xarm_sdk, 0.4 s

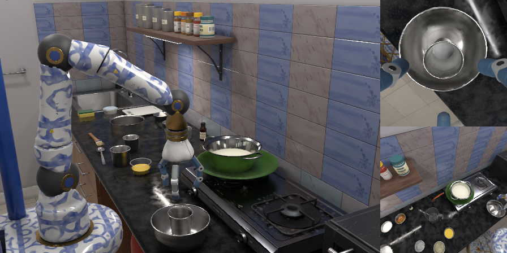R 378 -99 185, 1 0 -100, 43 -90 1, 87, tips 0 -52 147, 45 26 147, -45 26 147. Camera -36 -1063 713, 40 86 -31, 90 -43 -2
arm.set_servo_cartesian([378.2, -98.8, 184.5, 179.7, -0.4, 25.7])
arm.set_gripper_position(523)
arm.move_thumb(0.0, -52.1, 146.5)
arm.move_index(44.6, 25.9, 146.8)
arm.move_middle(-44.6, 26.0, 146.8)

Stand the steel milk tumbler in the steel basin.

arm.set_servo_cartesian([378.1, -99.1, 214.7, 179.9, 0.0, 25.7])
arm.set_gripper_position(524)
arm.move_thumb(0.0, -51.5, 146.5)
arm.move_index(44.9, 26.4, 146.7)
arm.move_middle(-44.6, 25.7, 146.7)
